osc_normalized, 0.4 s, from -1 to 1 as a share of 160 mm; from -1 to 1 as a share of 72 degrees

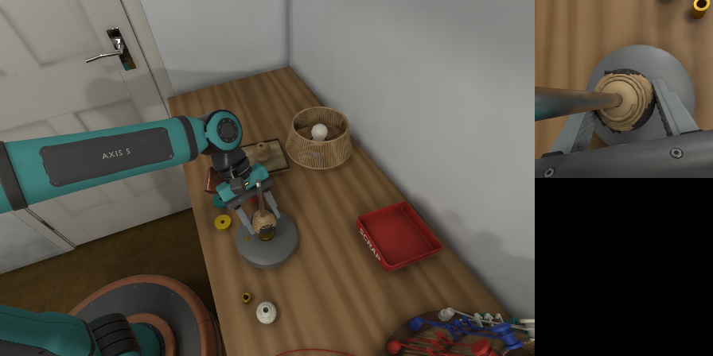R 508 162 891, 31 -45 -84, -91 -39 -13, 57. Camera 518 -183 1441, 2 65 -76, 99 -12 -7

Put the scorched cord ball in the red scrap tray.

[-0.002, -0.003, 0.579, 0.000, 0.000, 0.000, 0.06]
